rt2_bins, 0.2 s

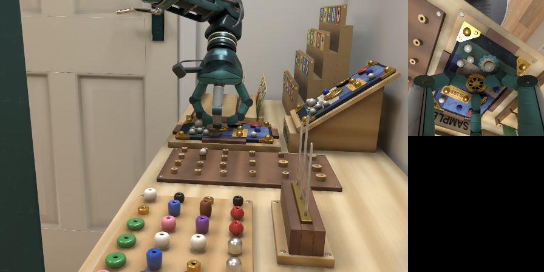R 309 6 21, 0 0 -100, 54 84 0, 36, tips 0 -28 137, 22 13 137, -22 13 137. Base. Camera -110 -777 248, 42 86 -27, 90 -44 2

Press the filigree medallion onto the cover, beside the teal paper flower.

0 128 128 128 128 128 128 210 128 129 128 125 126 128 131 126 128 128 128 128
